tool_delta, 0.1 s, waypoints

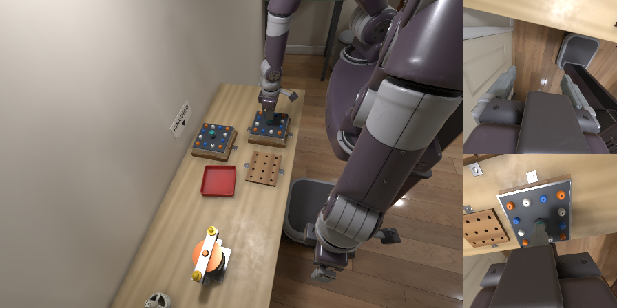R 79 698 693, -1 100 0, 30 0 95, 0. L 130 555 121, -1 100 -1, 28 1 96, 94. Base. Camera 800, -10 80 59, 99 12 0

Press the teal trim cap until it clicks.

R500500509501500500500 L502500500498499500500 B500500500
